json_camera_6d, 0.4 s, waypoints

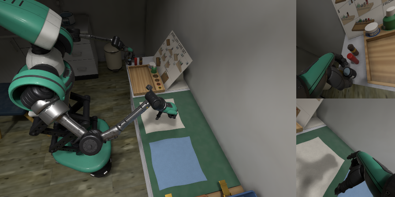R 107 97 884, -4 65 76, 94 -22 24, 72, tips 15 -12 123, 15 105 124, 6 44 75, -10 40 66, -22 39 60. L -161 -337 1343, -4 65 76, -73 50 -47, 48, tips 15 -15 124, 24 -78 125, 6 -78 125, -10 -40 66, -21 -39 60. Base. Camera 863, 5 -65 -76
{"right": {"position": [0.107, 0.097, 0.884], "rotation": [-0.327, -0.724, 0.608, 0.944, -0.221, 0.244], "gripper": 0.072, "thumb": [0.015, -0.012, 0.123], "index": [0.015, 0.105, 0.124], "middle": [0.006, 0.044, 0.075], "ring": [-0.010, 0.040, 0.066], "little": [-0.022, 0.039, 0.060]}, "left": {"position": [-0.161, -0.337, 1.343], "rotation": [0.680, 0.573, -0.458, -0.732, 0.496, -0.467], "gripper": 0.048, "thumb": [0.015, -0.015, 0.124], "index": [0.024, -0.078, 0.125], "middle": [0.006, -0.078, 0.125], "ring": [-0.010, -0.040, 0.066], "little": [-0.021, -0.039, 0.060]}, "base": [0.000, 0.000, 0.000]}

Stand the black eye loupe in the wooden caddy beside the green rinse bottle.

{"right": {"position": [0.107, 0.097, 0.883], "rotation": [-0.327, -0.724, 0.608, 0.944, -0.222, 0.243], "gripper": 0.072, "thumb": [0.015, -0.012, 0.123], "index": [0.015, 0.106, 0.124], "middle": [0.006, 0.043, 0.075], "ring": [-0.010, 0.040, 0.066], "little": [-0.021, 0.039, 0.060]}, "left": {"position": [-0.161, -0.334, 1.345], "rotation": [0.680, 0.573, -0.458, -0.732, 0.497, -0.466], "gripper": 0.040, "thumb": [0.015, -0.020, 0.124], "index": [0.024, -0.073, 0.125], "middle": [0.006, -0.073, 0.125], "ring": [-0.010, -0.040, 0.065], "little": [-0.021, -0.039, 0.059]}, "base": [0.000, 0.000, 0.000]}
